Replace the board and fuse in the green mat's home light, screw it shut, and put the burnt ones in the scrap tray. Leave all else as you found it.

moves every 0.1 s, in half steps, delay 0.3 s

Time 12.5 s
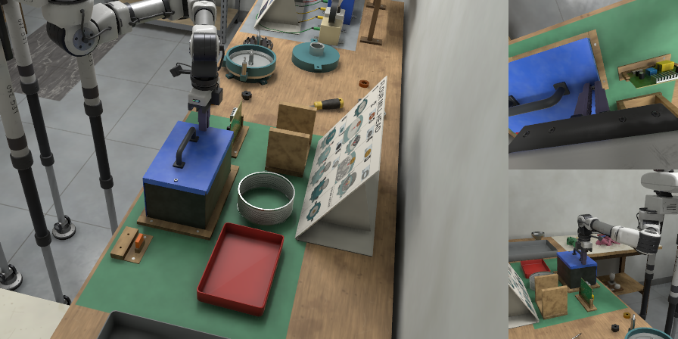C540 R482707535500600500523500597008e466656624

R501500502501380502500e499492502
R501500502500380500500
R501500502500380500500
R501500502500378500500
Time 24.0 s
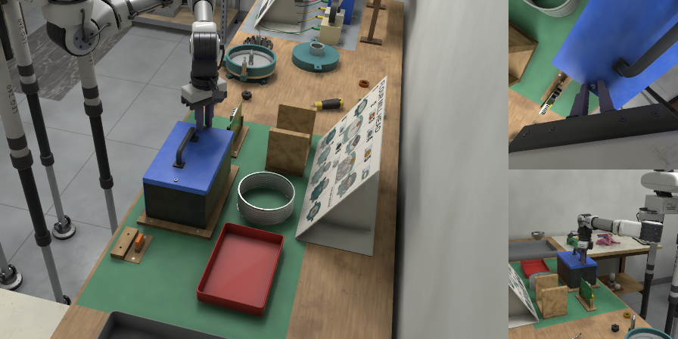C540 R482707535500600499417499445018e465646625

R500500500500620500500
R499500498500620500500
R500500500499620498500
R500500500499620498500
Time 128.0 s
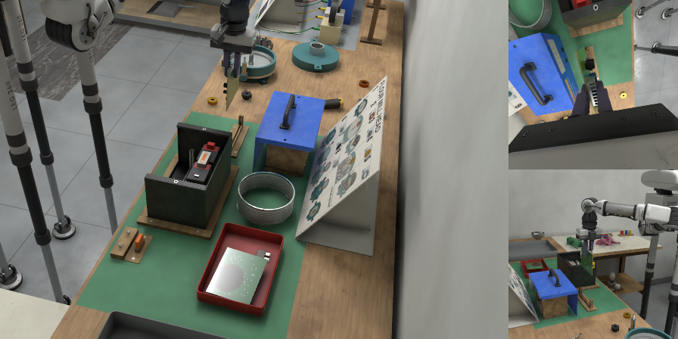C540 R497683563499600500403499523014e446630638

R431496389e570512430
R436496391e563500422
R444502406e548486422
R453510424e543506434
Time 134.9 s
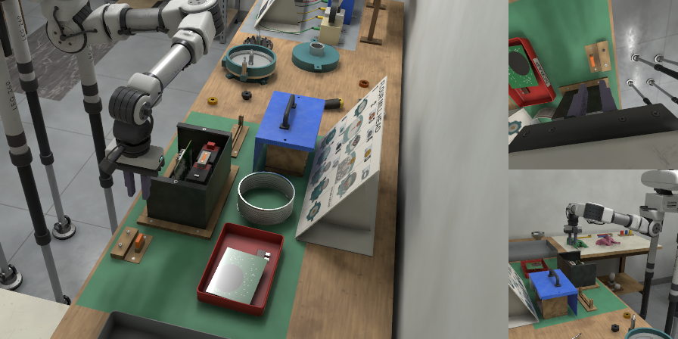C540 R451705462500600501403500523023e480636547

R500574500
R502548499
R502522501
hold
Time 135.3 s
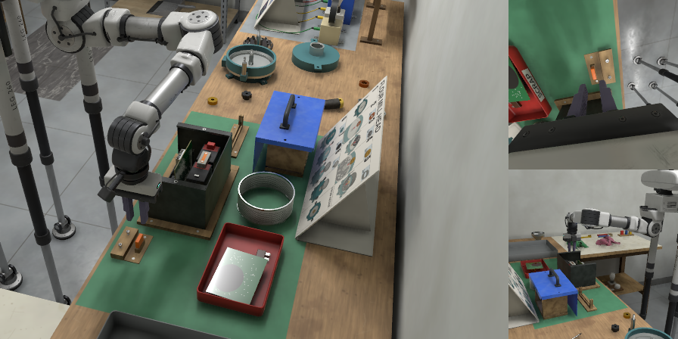C540 R450721459500600500403500523023e480645543

hold
hold
hold
hold
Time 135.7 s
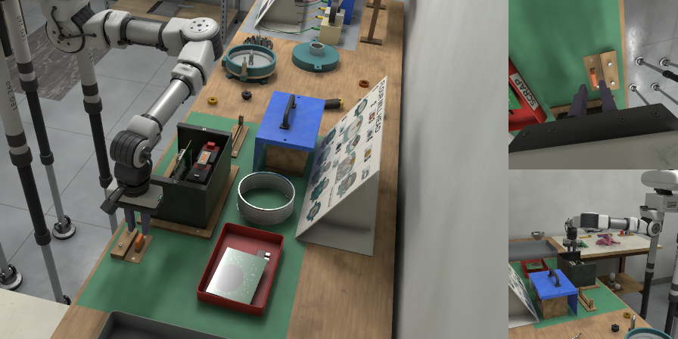C540 R450728459500600500403500523023e480648542

hold
R498524499e501522498
R498548499e500532492
R498552499501502502500e501530496
R500536500
R500518500500500500500
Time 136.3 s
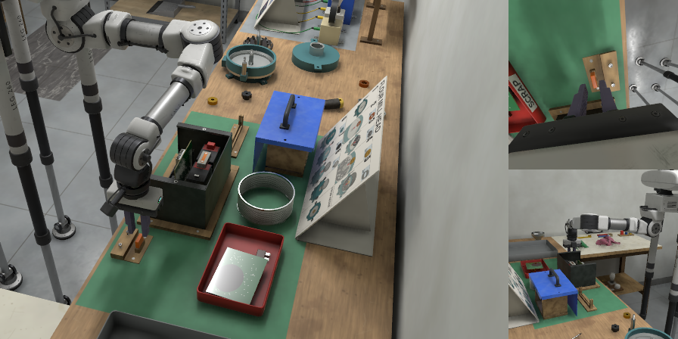C540 R450731459500600500403500523023e481649542

hold
hold
R500500500500500500477
hold
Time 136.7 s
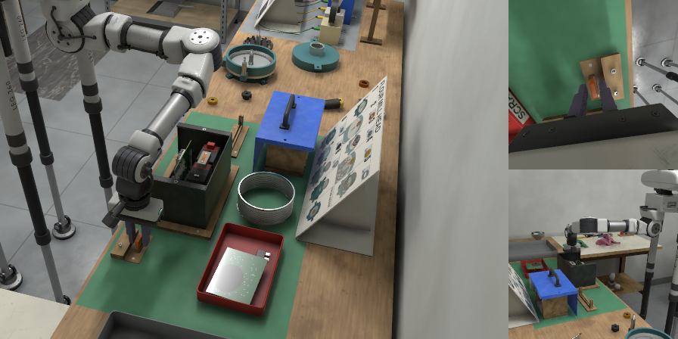C540 R450738459500600500403500524023e480654541

hold
hold
hold
hold
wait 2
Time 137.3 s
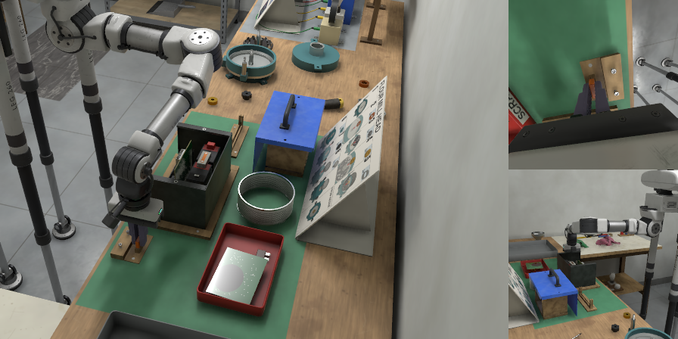C540 R450738459500600500403500524008e480654541

R500484500
R498464501
R498444501
R500428500
R501408502
R501394502
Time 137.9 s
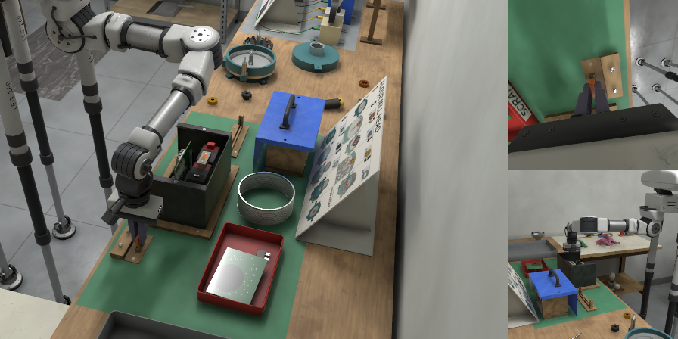C540 R450734459500600500403500524008e481652541

R501396502
R502412506
R505436519
R513458538
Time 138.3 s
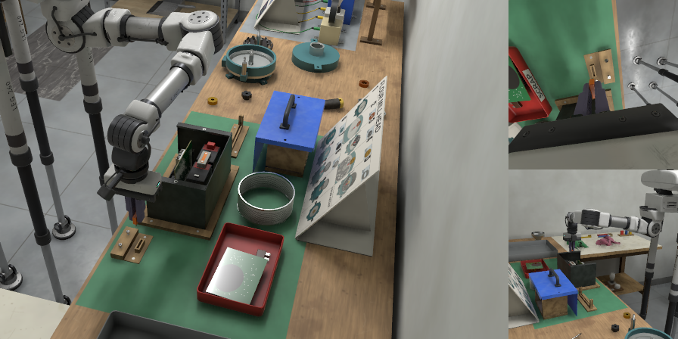C540 R450715459500600500403500523008e480642544

R521478560
R529492581
R534500596
R534502598
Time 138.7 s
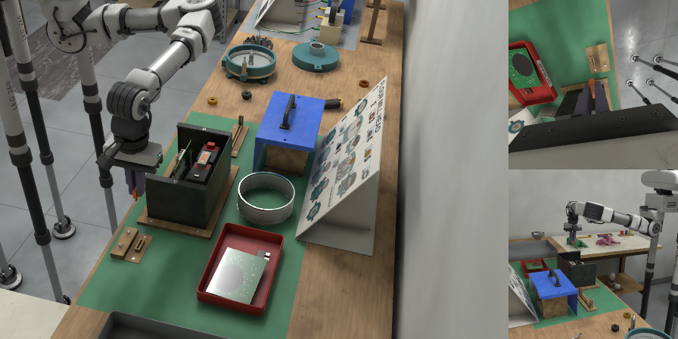C540 R451700463500600500403500523008e480635549

R528506584
R521514560
R512526536
R507534517
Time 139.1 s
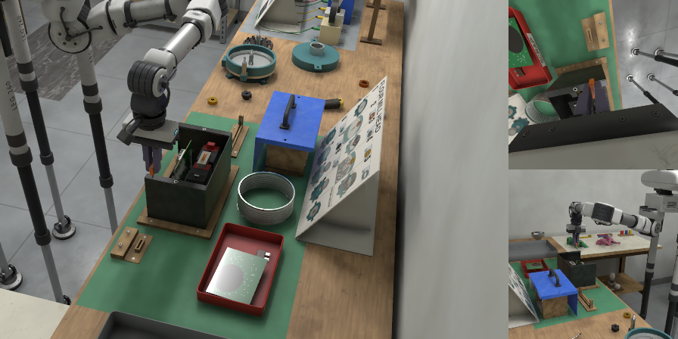C540 R458699483500600500403500523008e482633570

R502524506
hold
hold
R500500500
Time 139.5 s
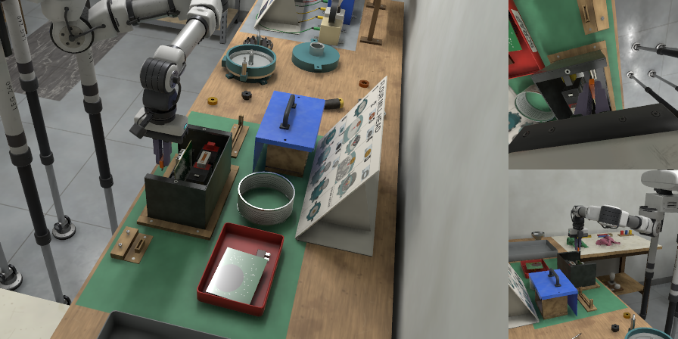C540 R461704492500600500403500523008e482635580

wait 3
R500522500
R500544500500498500500
R500552500
R500548500
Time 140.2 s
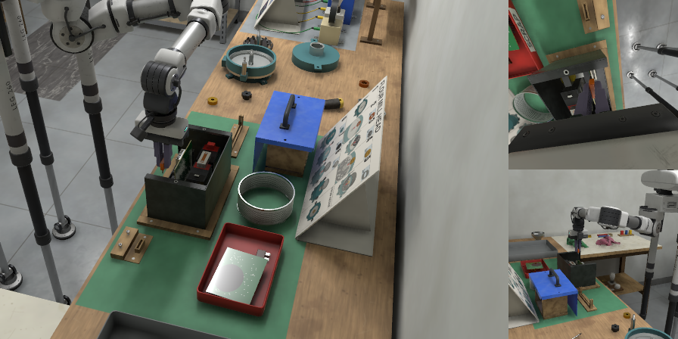C540 R461705492500600500403500523008e482636580

R500534500
R502520499
R500516500
R500514500
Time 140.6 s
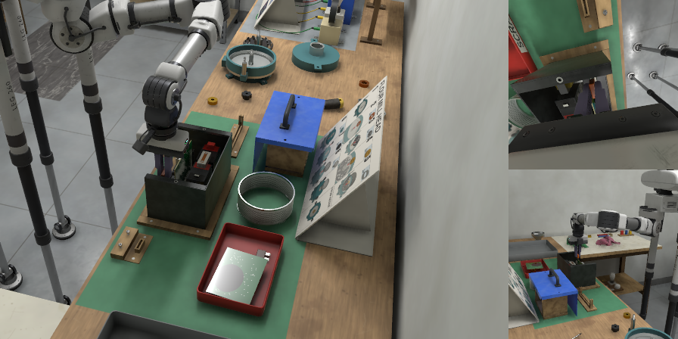C540 R461715492500600500403499523008e483641579

R500516500
R500518500
R500520500
R502522501500500500500
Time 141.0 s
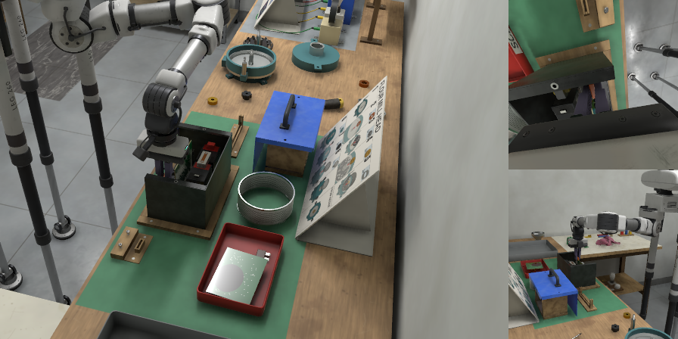C540 R461719492500600500403500523008e483642578

R502520501
hold
hold
R502506501
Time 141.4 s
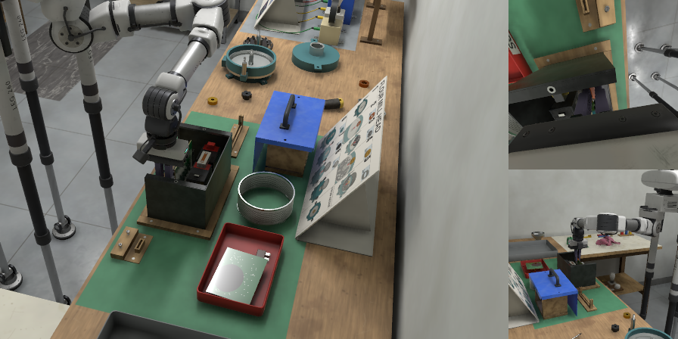C540 R461721492500600500403500523008e484643578

R501498502
hold
R500496500
hold
hold
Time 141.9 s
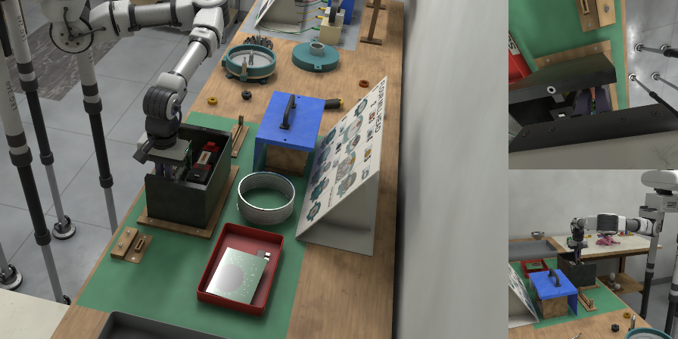C540 R461721492500600500403500523008e484643578

hold
hold
hold
R500500500
hold
hold
hold
R500500500500500500515
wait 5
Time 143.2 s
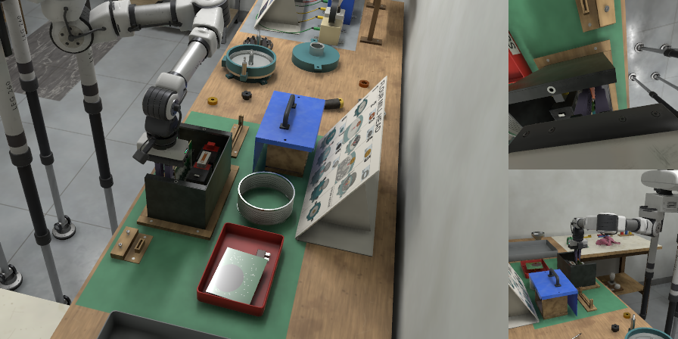C540 R461721492500600500403500523008e484643578

R500488500
R500462500
R501432502
R503410503
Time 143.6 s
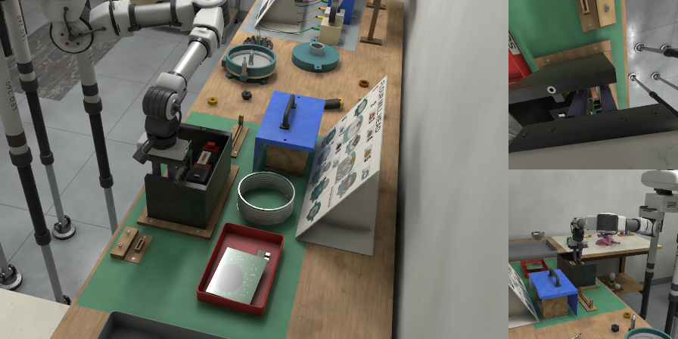C540 R461721492500600500403500523023e484643578

R509406508500500500522
R520420517
R536440531
R554462545
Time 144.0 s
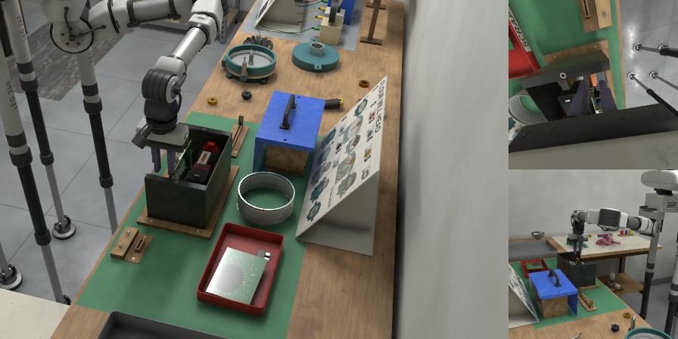C540 R461707492500600500403500523023e482636580

R571480559
R587492571
R596498581
R599500584
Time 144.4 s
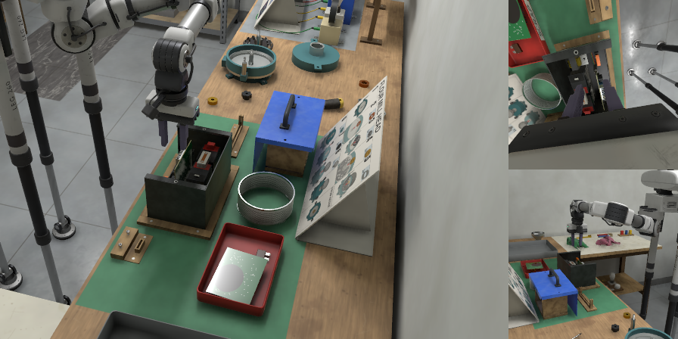C540 R469694498500600500403500523043e479631589

R601500585
R601500584
R599500584
R599500584501500498500
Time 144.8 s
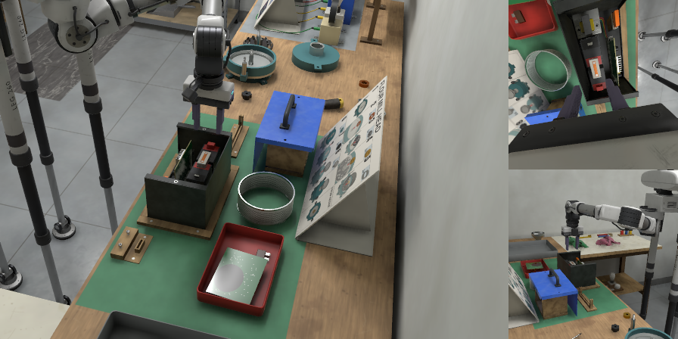C540 R489693515499600499403500523045e474634605

R601500584
R601500584
R596500581
R588500575
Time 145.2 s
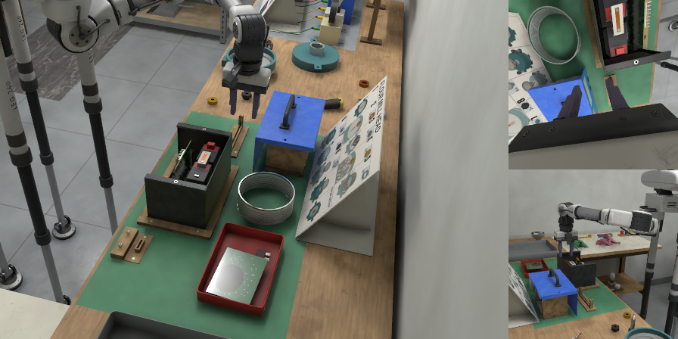C540 R510693533500600500403500523045e470637615

R573500560
R551504541
R532506524
R515502510
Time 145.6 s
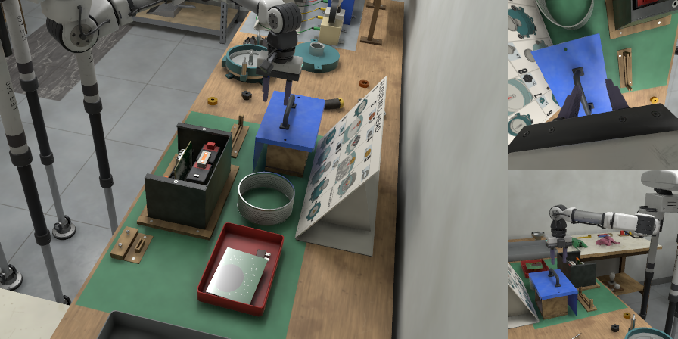C540 R531693550499600500403500523045e469639617

hold
R499500498
hold
hold
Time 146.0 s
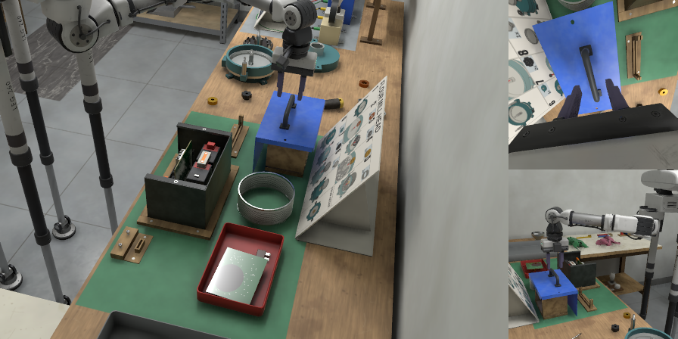C540 R539694557500600500403500523045e470640616

hold
hold
R502520499
R504542499
R503552497
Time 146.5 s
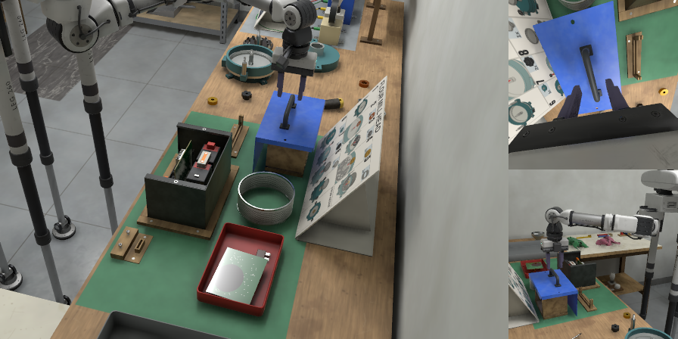C540 R539694557500600500403500523045e470640616

R502548499
R500538500
R498528501
R500514500
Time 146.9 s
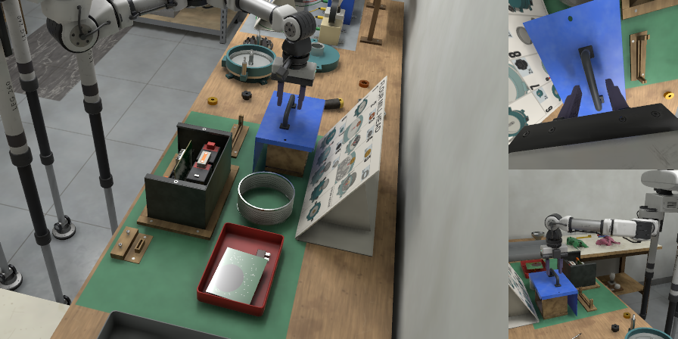C540 R539702556500600500403500523045e471644616

hold
hold
R500500500500500500460
R500500500500500500460
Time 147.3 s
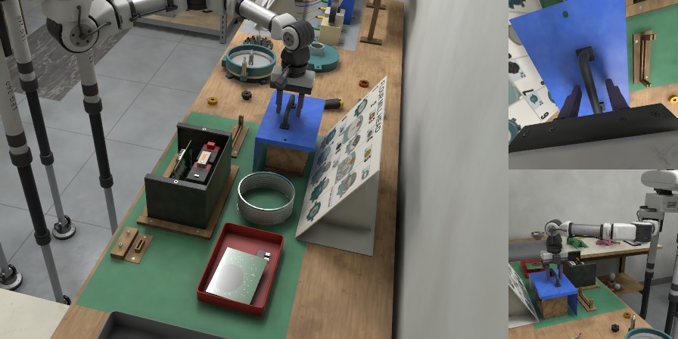C540 R539707556500600500403500523045e471647617

R500500500500500500460
hold
hold
R500500500500500500464
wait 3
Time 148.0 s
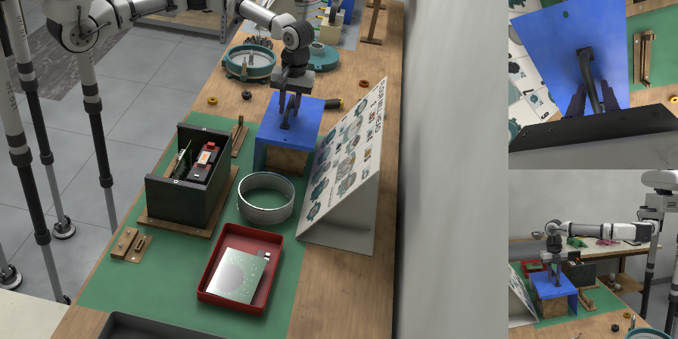C540 R539707556500600500403500523021e471647617

hold
R500482500
R500458500
R500426500
R498400501
R498380499
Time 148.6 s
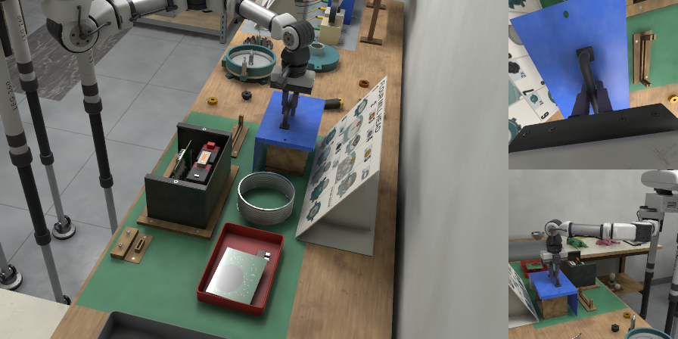C540 R539706556500600500403500523014e471646617

R498374499
R495384497
R490402495
R477430484
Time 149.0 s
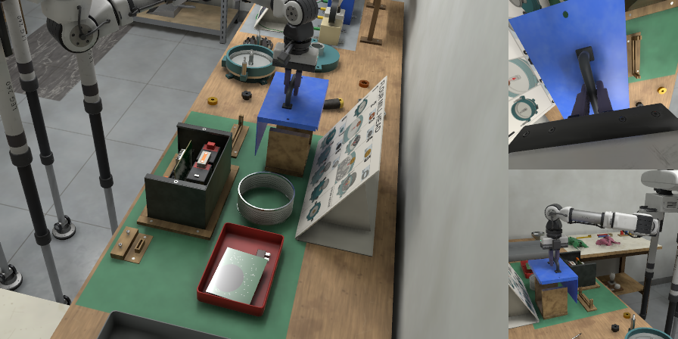C540 R539687556500600500403500523014e470637615

R458454470
R433476455
R415488441
R399494431
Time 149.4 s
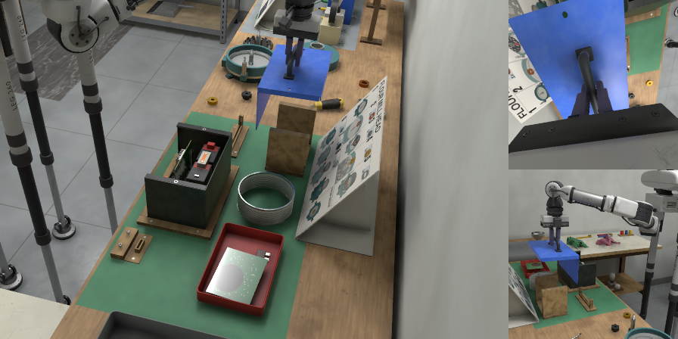C540 R537667555500600500403500523014e469627612

R394496426
R389496424
R389496424
R389496424
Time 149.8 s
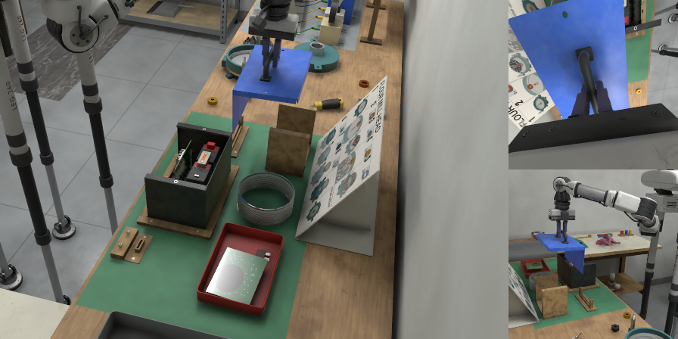C540 R519664543501600500403501522014e466623614

R391494423e519498465
R394494426501502502500e530512458
R402498432
R420506446
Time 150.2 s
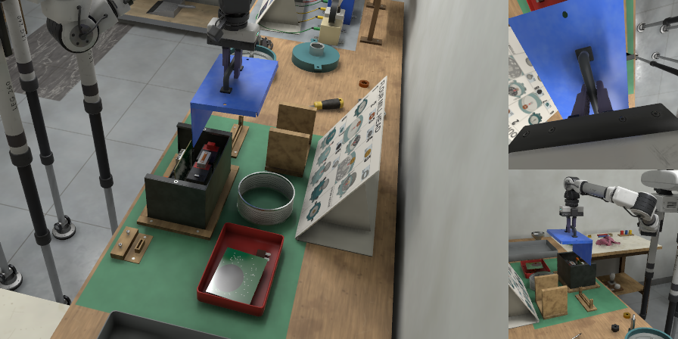C540 R496663527501600500403501522014e465619611

R443518460e520512467
R466542476e531548479
R484566486e526550490
R496578495
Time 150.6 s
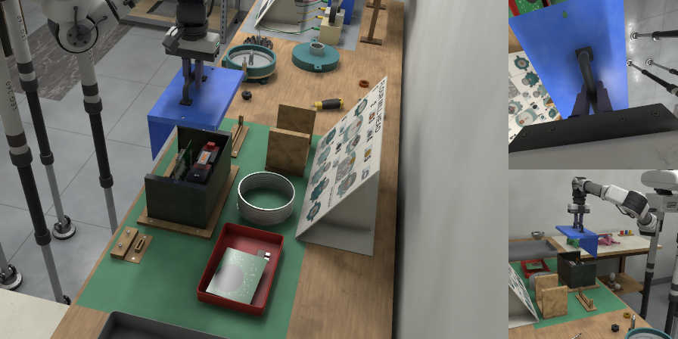C540 R475664513501600500403501523014e470619602

R501578498
R504574499
R504572501
R504564501
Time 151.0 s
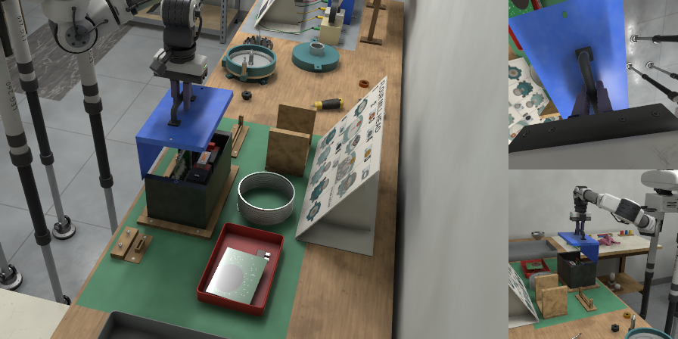C540 R471677509500600500403500523014e475628599

R502550499
R502526499
R500506500
hold
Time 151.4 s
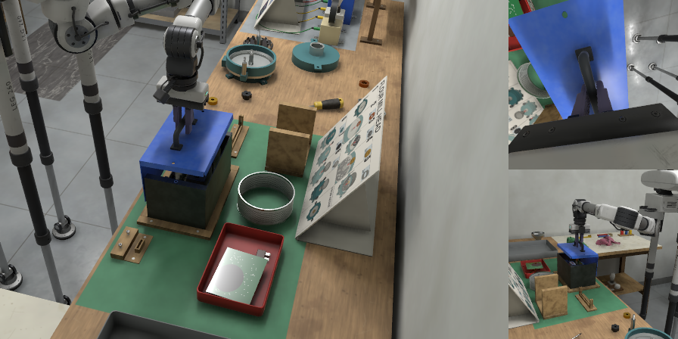C540 R472693509500600500403500523014e477635599

hold
hold
hold
hold
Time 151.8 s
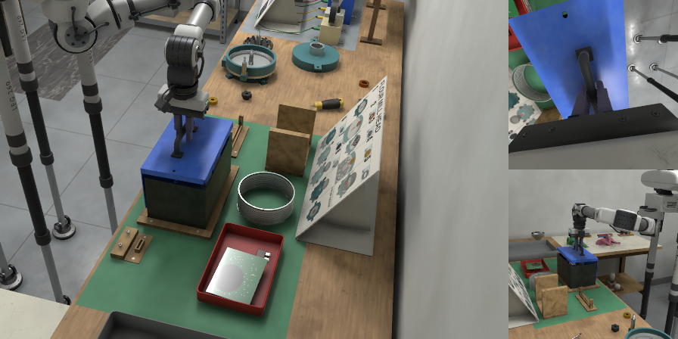C540 R472697509500600500403500523014e477637599

R502498499
R502502501501500502500
R504504501499500504500
R504506499499500504500
R502506499501500504500
R500504500
